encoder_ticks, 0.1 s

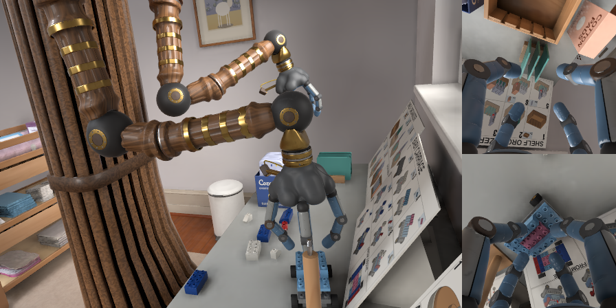R joints 8 4 -14 96 1 -96 -7, 612 -197 116, 5 1 -100, 98 22 5, 56, tips 0 -38 179, 37 0 179, 0 38 179, -37 0 179. L joints 93 -23 -54 131 -12 -97 -72, 500 419 266, 28 14 -95, -88 42 -20, 80, tips 0 50 179, 50 0 179, 0 -50 179, -50 0 179. Torso joints 575. Camera 752 -835 526, -40 87 -29, 92 38 -13
2139,2095,1891,3142,2060,959,1973,56,0,-38,179,37,0,179,0,38,179,-37,0,179,3109,1784,1429,3534,1910,944,1231,80,0,50,179,50,0,179,0,-50,179,-50,0,179,575

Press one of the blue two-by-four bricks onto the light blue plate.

2152,1995,1905,3249,2039,999,1960,76,0,-48,179,48,0,179,0,48,179,-48,0,179,3110,1784,1428,3534,1911,945,1232,80,0,50,179,50,0,179,0,-49,179,-49,0,179,575
